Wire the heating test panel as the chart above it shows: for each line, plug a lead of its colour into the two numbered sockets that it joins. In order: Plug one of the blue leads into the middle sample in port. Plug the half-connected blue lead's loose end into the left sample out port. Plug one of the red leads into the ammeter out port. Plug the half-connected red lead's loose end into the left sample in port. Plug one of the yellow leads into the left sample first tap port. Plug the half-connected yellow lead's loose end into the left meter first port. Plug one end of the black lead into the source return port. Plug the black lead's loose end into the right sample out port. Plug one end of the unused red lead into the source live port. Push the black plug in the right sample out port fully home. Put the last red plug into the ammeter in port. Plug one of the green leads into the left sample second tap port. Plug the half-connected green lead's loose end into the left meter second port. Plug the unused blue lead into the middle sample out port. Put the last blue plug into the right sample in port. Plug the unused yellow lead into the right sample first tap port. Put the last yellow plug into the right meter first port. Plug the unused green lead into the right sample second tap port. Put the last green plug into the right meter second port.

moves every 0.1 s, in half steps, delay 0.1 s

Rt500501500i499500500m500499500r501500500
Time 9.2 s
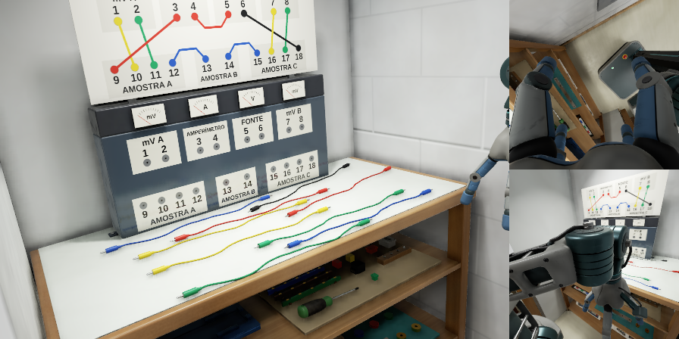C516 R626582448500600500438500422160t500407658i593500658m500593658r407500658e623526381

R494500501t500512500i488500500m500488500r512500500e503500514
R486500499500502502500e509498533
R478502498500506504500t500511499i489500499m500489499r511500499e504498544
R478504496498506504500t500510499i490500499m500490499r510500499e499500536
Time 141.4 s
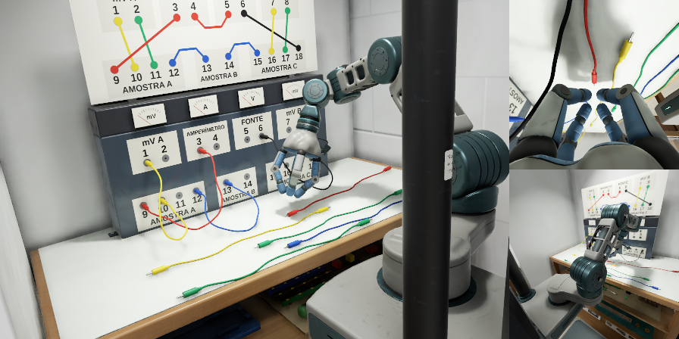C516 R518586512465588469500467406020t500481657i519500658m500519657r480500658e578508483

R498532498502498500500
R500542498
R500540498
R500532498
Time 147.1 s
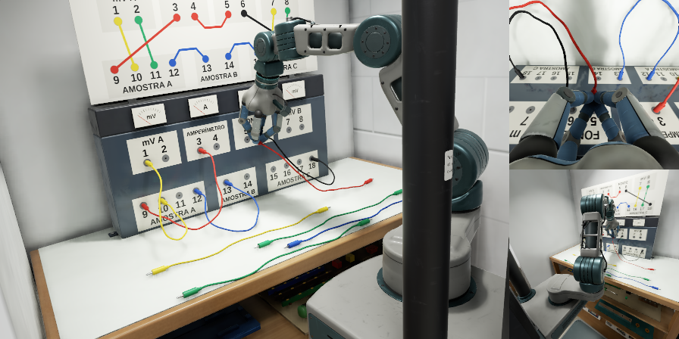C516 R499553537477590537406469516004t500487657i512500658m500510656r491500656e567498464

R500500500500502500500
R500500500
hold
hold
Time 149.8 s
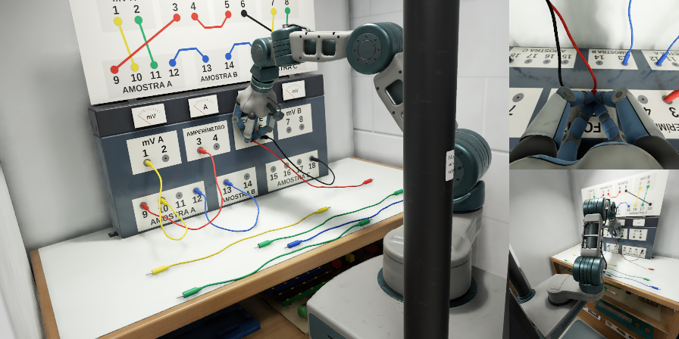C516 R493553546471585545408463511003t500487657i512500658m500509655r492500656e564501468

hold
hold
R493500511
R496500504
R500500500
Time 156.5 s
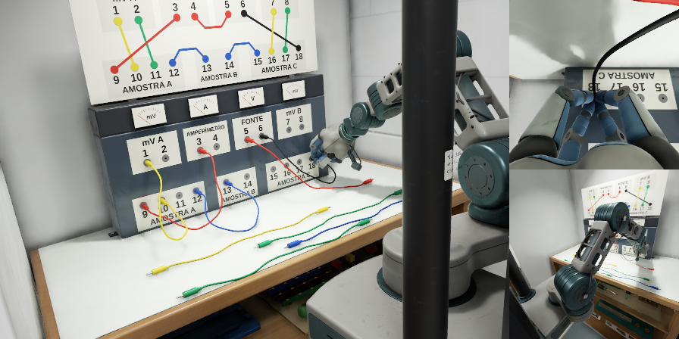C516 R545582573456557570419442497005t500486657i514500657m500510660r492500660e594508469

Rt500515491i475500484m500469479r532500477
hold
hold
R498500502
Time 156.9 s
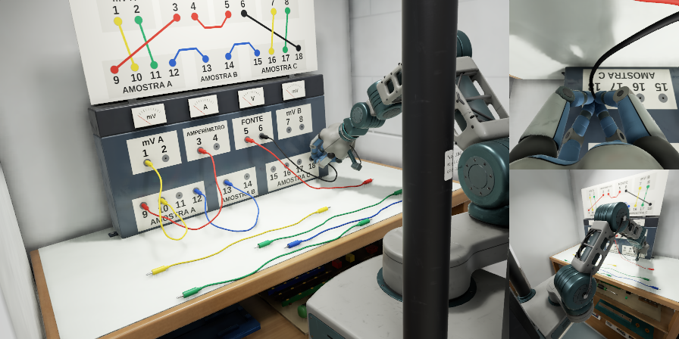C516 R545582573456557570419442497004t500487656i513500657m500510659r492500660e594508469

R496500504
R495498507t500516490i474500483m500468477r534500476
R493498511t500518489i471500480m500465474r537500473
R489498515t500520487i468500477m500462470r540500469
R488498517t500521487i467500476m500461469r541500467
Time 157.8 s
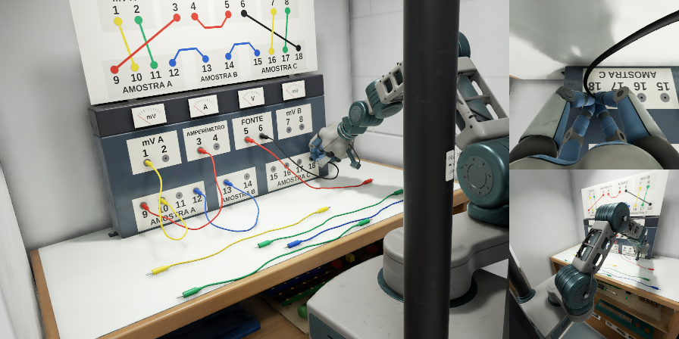C516 R544582574457558569418442497001t500489654i512500656m500510659r493500660e593508470

R496500502t500507497i484500491m500477486r524500485
R498500502t500504499i490500495m500483490r518500490
R498500502t500501500i494500497m500487493r513500493
hold
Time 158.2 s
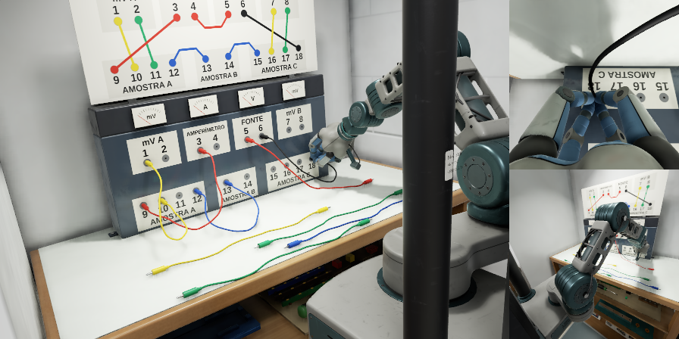C516 R544582573457558569418442497004t500488656i513500657m500511660r492500660e593508470

Rr514500492
R500502502t500504499i491500496m500485492r516500491
Rt500504498i490500495m500484491r517500490
R502502500t500505497i489500494m500482490r518500489
R504502496t500505497i488500494r519500489
R505502493t500503498i491500495m500486491r514500491
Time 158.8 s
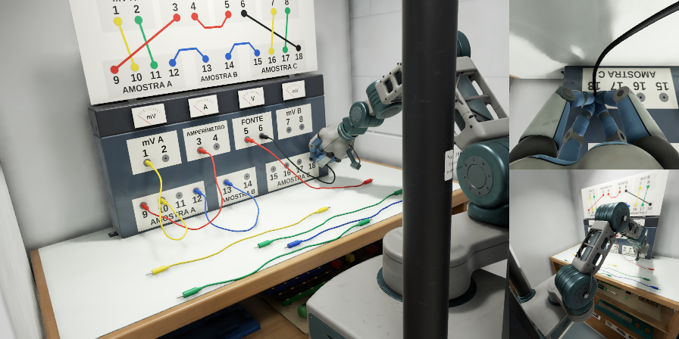C516 R544582573456557569419442497004t500488656i513500657m500511660r492500660e593508470

Rt500498500i498500498m500497495r501500495
Rt500494502i505500500m500506497r490500498
Rt500493502i507500501m500508498r489500498
Rt500494503i507500502
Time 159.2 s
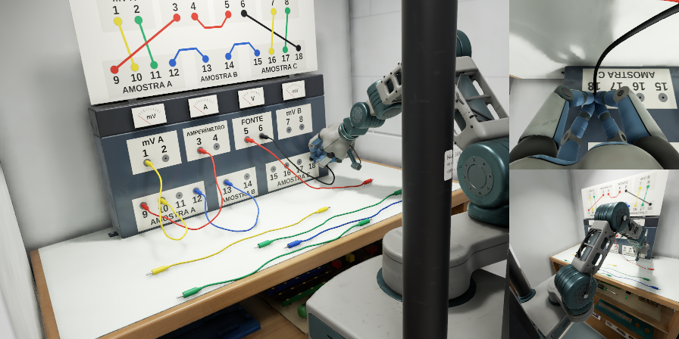C516 R545582573456557570419442496008t500486655i513500656m500513658r490500658e594508469

Rt500497501i506500502
R500500500t500499500i505500501
Rt500501500i504500501
Rt500501500i501500500
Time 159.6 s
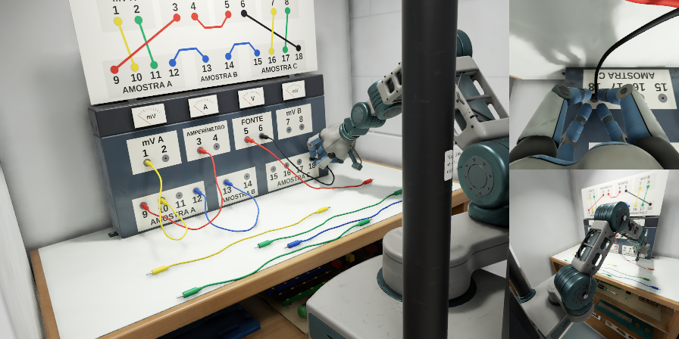C516 R545582572456557569419442497020t500480658i520500658m500519657r481500657e594508469

R496498500i498500500
hold
R498500500
R502498498
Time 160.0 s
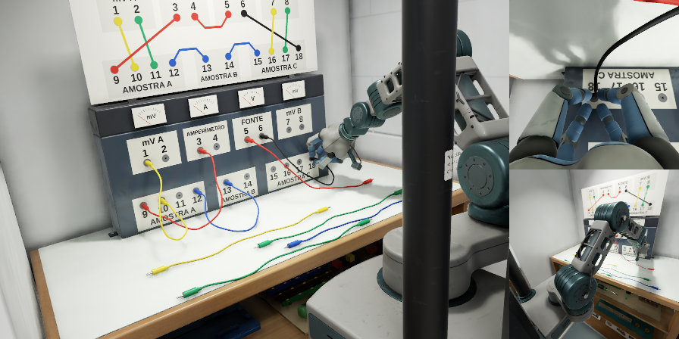C516 R545582572456557569419442497019t500481658i520500658m500519657r481500657e594508469

R504492496
R505484491500502500500
R507478489498506498500
R507468485496514496500
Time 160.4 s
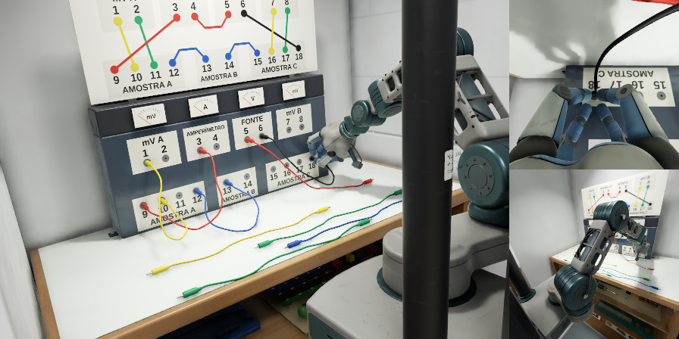C516 R545580571457557570419442497019t500481658i519500658m500519657r481500657e594507468

R506460481494520497500
R508454481494526497500
R508452481492530497500
R508454483490534497500
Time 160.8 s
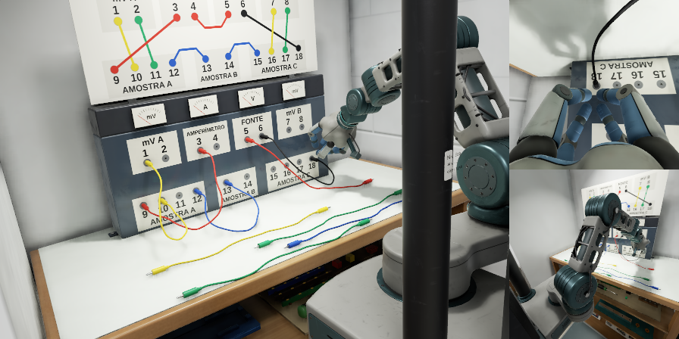C516 R547572568468561573418444510019t500481658i519500658m500519657r481500657e592501460

R512460483488538497500e480488478
R517470484488538497500e479494488
R521482486488538497500e478496498
R525500488488538497500e475502508
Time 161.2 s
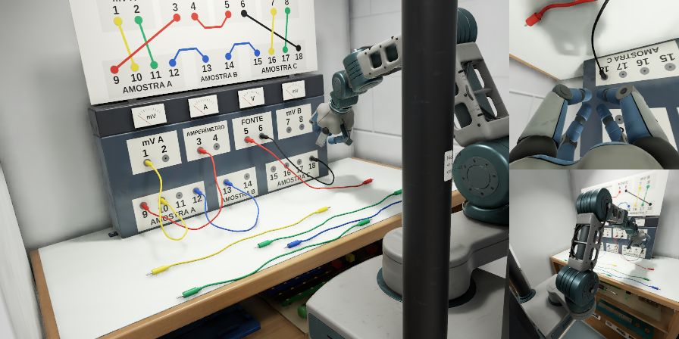C516 R551564564488567573423447535019t500481658i519500658m500519657r481500657e589498455

R531514489488538499500
R537522488488538499500
R539528490490536499500
R537530490490536501500
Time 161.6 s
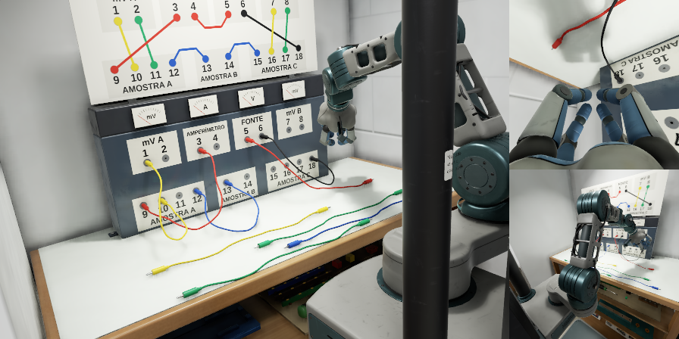C516 R558566561507573567436452559019t500481658i519500658m500519657r481500657e584499458

R539530490488538503500
R539530490488536503500
R537530492488536503500
R539530492490536505500
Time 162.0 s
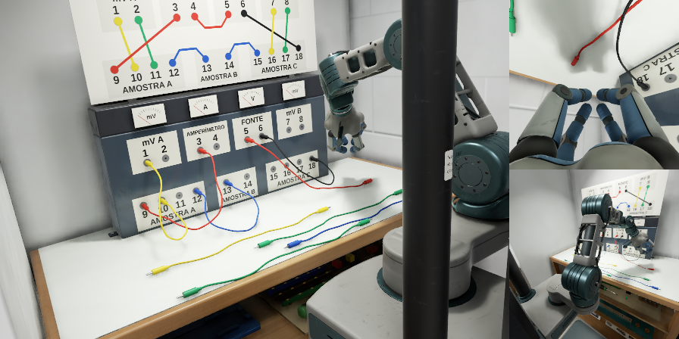C516 R567573559522579557455456578019t500481658i519500658m500519657r481500657e581501463

R537530492490536505500
R536526495490536505500
R526524502491536507500
R519522506493534507500
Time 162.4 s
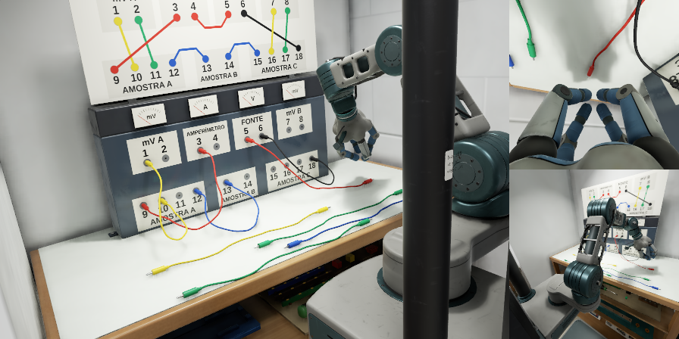C516 R575579557533584544479461590019t500481658i519500658m500519657r481500657e578503469

R513520511493530507500
R507518513494524505500e485528536
R503516514496518504500
R501514510498512502500
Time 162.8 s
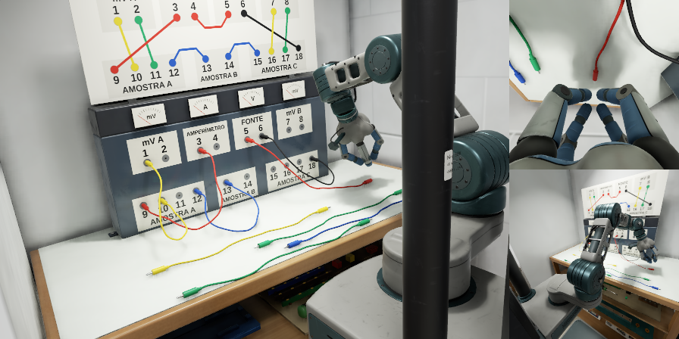C516 R578584559537588531502466594019t500481658i519500658m500519657r481500657e575508477

R503512506
R502508502500502500500
hold
R502500500
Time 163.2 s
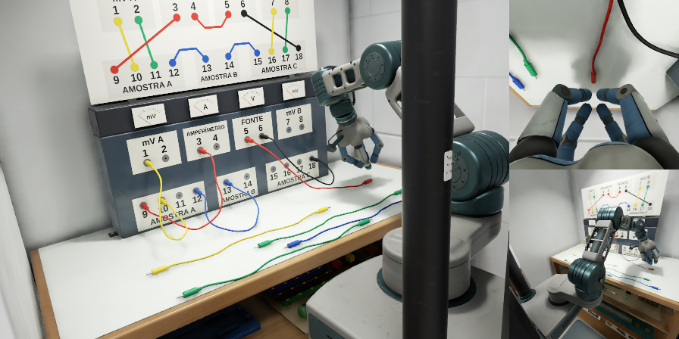C516 R579586560538588528508467594019t500481658i519500658m500519657r481500657e574511480

hold
R500500500
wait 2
R500508500
R500520500
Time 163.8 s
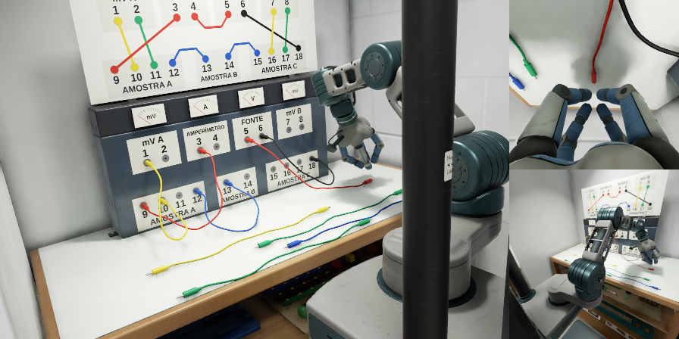C516 R579587561538588528508467594019t500481658i519500658m500519657r481500657e574511480

R500532500
R500540500
R500540500
R500534500
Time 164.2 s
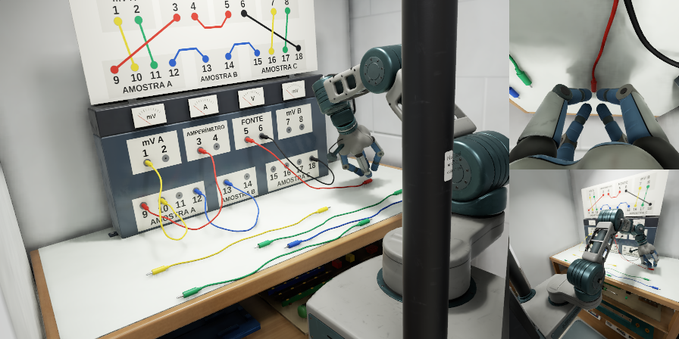C516 R579594560538588528508467594019t500481658i519500658m500519657r481500657e574513481

R500522500
R500512500t500505500i494500500m500496501r505500500
R500504500
R500504500t500506500i494500500m500496500
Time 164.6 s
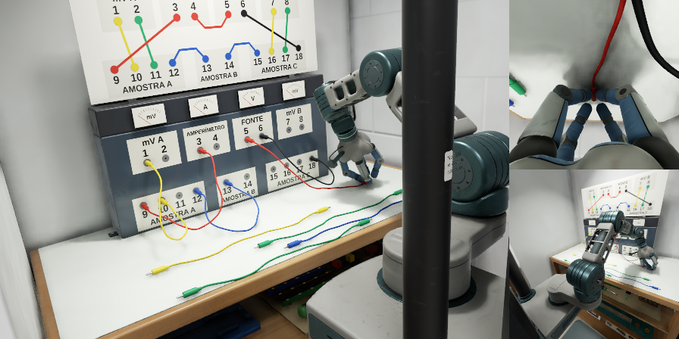C516 R579598561538588528508467594016t500483658i517500658m500518658r483500657e574515482

R500504500t500505500i495500499m500494500r505500500
R502506500t500510495i484500492m500486493r513500494
R504508500t500519489i471500482m500474484r525500484
R504510500t500521487i468500479m500473482r527500482
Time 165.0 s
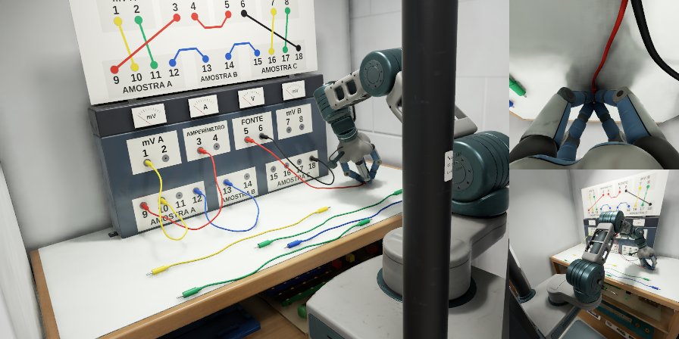C516 R579598560538588528508467594004t500487658i514500658m500510656r489500656e574515482

Rt500518490i472500483m500479486r522500486
Rt500517490i474500484m500480487r520500487
Rt500516491i475500485m500481488r519500488
hold
Ri476500486m500482489r518500489
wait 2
R504504502t500515492i477500487m500483490
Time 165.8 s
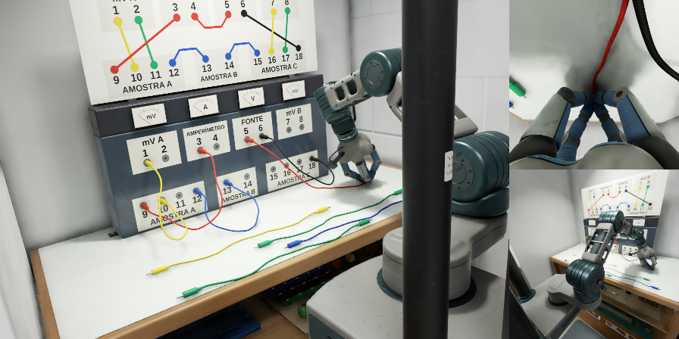C516 R579598560537588528508466594002t500488657i513500657m500509655r491500655e574515482

R504498502r517500490
R502486500
R500472496t500517490i473500484m500479487r521500487
R494464482500496500500t500524484i465500474m500471478r529500478
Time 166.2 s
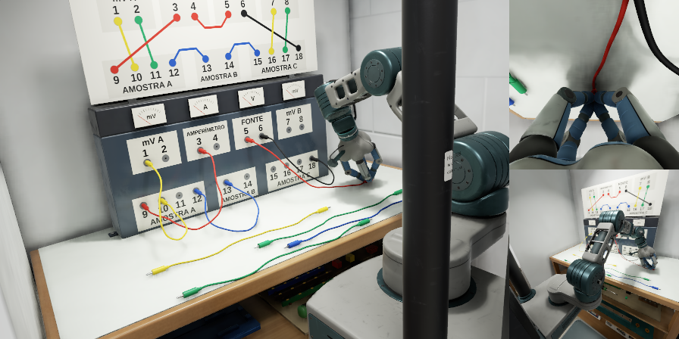C516 R579596560538588528508467594003t500487658i513500658m500509656r490500656e574514482

R493466469500490500500t500525484i464500473m500470477r530500477
R491472447500482500500t500520488i470500480m500477484r524500484
R485478427498476500500t500514492i478500487m500485490r516500490
R476486414498472500500t500514493i479500488m500486491r515500491
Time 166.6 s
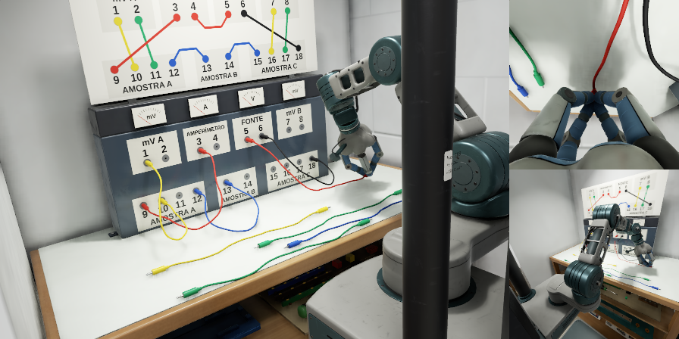C516 R578590552535588532499467594002t500487658i513500658m500509655r491500655e577508474

R465492409498468500500t500516491i476500485m500482488r518500488e526470411
R453488410498466502500t500518489i472500482m500478485r522500485
R442482417498466502500t500521487i469500479m500475483r525500483
R429476428498466500500t500523486i466500476m500472480r528500480
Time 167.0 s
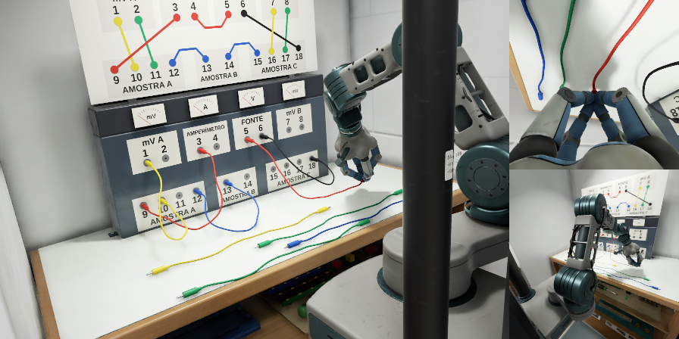C516 R569587533526588539476467591002t500487658i513500658m500509655r491500655e583500455

R420470437496466500500t500525484i464500473m500470477r530500477
R416466440496466500500
R414464442498464500500r530500477
R414464444498464500500
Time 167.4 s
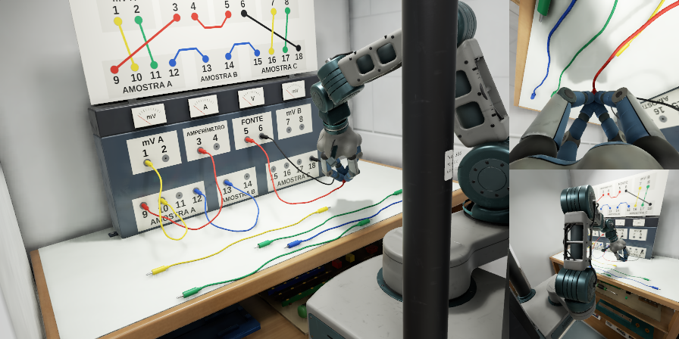C516 R552580519515589543454468582002t500488658i513500658m500508655r491500655e585495444

R415464446498466500500e506484495
R415460454498466500500
R415456468498466500500
R416448480498468500500
